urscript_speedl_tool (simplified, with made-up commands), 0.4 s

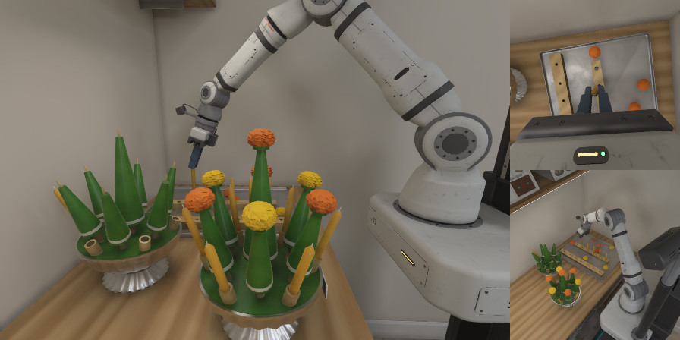R -195 197 796, -34 94 3, 9 1 100, 11. Base. Camera 1156, 0 26 96, 100 0 0

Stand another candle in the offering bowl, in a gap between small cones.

speedl(in_tool([0.118, -0.186, -0.057, 0.15, -0.21, 0.13]), a=5)
rq_move(231)
set_base([0.000, 0.000, 0.000])
